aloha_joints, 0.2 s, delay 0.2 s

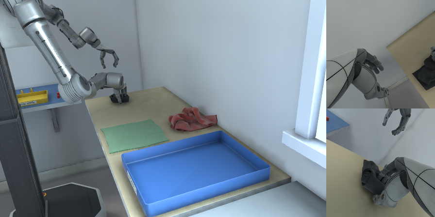R joints 18 20 -61 95 33 -31 -10, 473 81 25, 12 29 -95, 35 88 31, 43, tips 14 22 134, 25 81 136, 6 81 136, -11 81 132. L joints 30 76 -76 132 6 -59 90, 476 306 179, 0 0 -100, -100 2 0, 50, tips 13 -17 134, 25 -84 135, 6 -84 136, -11 -84 131. Torso joints 925. Base. Camera 154 -1498 571, 32 87 -37, 93 -37 -6
[0.516, 1.321, -1.327, 2.297, 0.099, -1.025, 1.579, 0.48, 0.013, -0.017, 0.134, 0.025, -0.084, 0.135, 0.006, -0.084, 0.136, -0.011, -0.084, 0.131, 0.307, 0.350, -1.060, 1.666, 0.571, -0.541, -0.173, 0.42, 0.014, 0.022, 0.134, 0.025, 0.081, 0.136, 0.006, 0.081, 0.136, -0.011, 0.081, 0.132, 0.925, 0.000, 0.000, 0.000]

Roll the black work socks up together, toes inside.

[0.517, 1.321, -1.327, 2.296, 0.102, -1.024, 1.578, 0.48, 0.013, -0.017, 0.134, 0.025, -0.085, 0.135, 0.006, -0.084, 0.135, -0.011, -0.083, 0.132, 0.308, 0.348, -1.061, 1.658, 0.573, -0.537, -0.175, 0.33, 0.015, 0.027, 0.134, 0.025, 0.075, 0.136, 0.006, 0.076, 0.136, -0.012, 0.076, 0.132, 0.925, 0.000, 0.000, 0.000]
